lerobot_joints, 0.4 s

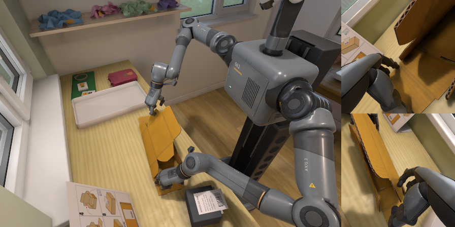R joints 46 92 -64 137 68 -52 28, 447 -228 136, -20 -16 -97, 79 56 -26, 29, tips 17 16 109, 27 79 111, 6 44 75, -13 40 67. L joints 28 62 -69 120 10 -54 73, 490 139 14, 2 -1 -100, -98 21 -2, 72, tips 17 15 121, 29 -103 124, 6 -44 75, -13 -40 67. Torso joints 681. Base. Camera 565 489 783, -19 -70 -69, -96 28 -2
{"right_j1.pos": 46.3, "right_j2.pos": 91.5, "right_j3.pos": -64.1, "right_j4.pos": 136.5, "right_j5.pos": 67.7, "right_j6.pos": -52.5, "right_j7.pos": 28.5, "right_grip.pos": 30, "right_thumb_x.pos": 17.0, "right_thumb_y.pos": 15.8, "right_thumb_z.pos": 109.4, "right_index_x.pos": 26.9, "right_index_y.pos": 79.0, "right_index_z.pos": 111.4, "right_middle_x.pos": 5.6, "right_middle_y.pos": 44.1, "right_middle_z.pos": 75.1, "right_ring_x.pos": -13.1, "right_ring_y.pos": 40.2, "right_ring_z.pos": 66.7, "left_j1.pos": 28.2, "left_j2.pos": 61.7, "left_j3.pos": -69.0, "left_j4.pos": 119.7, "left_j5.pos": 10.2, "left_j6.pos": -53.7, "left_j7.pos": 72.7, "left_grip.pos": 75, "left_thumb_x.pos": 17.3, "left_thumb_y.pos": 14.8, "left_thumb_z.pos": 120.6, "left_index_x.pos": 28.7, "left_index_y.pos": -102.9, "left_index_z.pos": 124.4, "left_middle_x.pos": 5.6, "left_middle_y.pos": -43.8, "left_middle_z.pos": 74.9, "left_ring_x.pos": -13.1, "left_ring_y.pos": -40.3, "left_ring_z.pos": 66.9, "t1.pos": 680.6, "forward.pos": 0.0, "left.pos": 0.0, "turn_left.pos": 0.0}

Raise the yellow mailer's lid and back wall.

{"right_j1.pos": 54.3, "right_j2.pos": 81.4, "right_j3.pos": -61.0, "right_j4.pos": 119.4, "right_j5.pos": 82.9, "right_j6.pos": -57.9, "right_j7.pos": 9.2, "right_grip.pos": 71, "right_thumb_x.pos": 16.8, "right_thumb_y.pos": -11.5, "right_thumb_z.pos": 122.1, "right_index_x.pos": 29.2, "right_index_y.pos": 105.7, "right_index_z.pos": 123.1, "right_middle_x.pos": 5.6, "right_middle_y.pos": 44.1, "right_middle_z.pos": 75.2, "right_ring_x.pos": -13.1, "right_ring_y.pos": 40.4, "right_ring_z.pos": 67.2, "left_j1.pos": 27.5, "left_j2.pos": 60.5, "left_j3.pos": -69.6, "left_j4.pos": 118.0, "left_j5.pos": 9.4, "left_j6.pos": -53.7, "left_j7.pos": 73.4, "left_grip.pos": 59, "left_thumb_x.pos": 23.4, "left_thumb_y.pos": 8.5, "left_thumb_z.pos": 122.6, "left_index_x.pos": 27.0, "left_index_y.pos": -90.1, "left_index_z.pos": 127.2, "left_middle_x.pos": 5.6, "left_middle_y.pos": -43.6, "left_middle_z.pos": 75.0, "left_ring_x.pos": -13.1, "left_ring_y.pos": -40.0, "left_ring_z.pos": 67.7, "t1.pos": 679.7, "forward.pos": -0.1, "left.pos": 0.0, "turn_left.pos": 0.0}
